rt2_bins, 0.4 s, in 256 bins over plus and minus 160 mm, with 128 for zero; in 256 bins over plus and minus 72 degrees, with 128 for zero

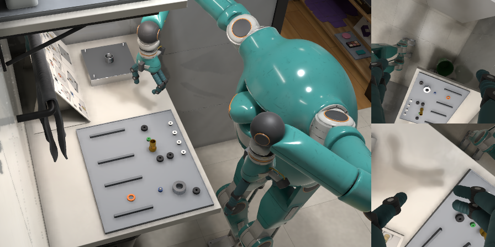R 335 -340 91, 0 -1 -100, -52 85 0, 67, tips 0 -49 145, 12 36 138, -12 35 137. L 339 320 319, -1 0 -100, 96 26 -1, 126, tips 0 75 145, 12 -74 147, -12 -74 147. Base. Camera 849 885 1350, -33 -59 -74, -90 42 6

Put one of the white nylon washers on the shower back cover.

0 110 202 107 128 128 160 186 128 140 117 128 117 127 128 118 127 128 128 128 128 128 128 0 128 128 128 128 128 128 128 128 128 128 128 128
